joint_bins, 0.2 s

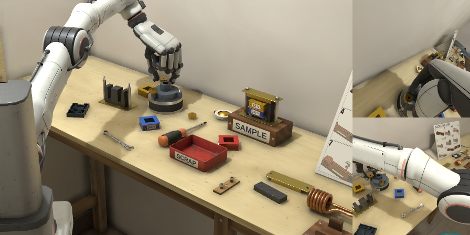R joints 20 57 34 -73 112 60, 713 -377 88, 2 0 -100, -44 -90 -1, 18, tips 21 39 176, 22 95 178, 9 61 100, -14 57 93, -31 56 82. Torso joints 371. Base. Camera -1066 -263 799, 90 -8 -43, -8 -100 1

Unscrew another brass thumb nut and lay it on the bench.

128 132 120 124 135 125 33 128 128 128 128 128 128 128 128 129 128 128 128 129 128 130 128 128 128 128
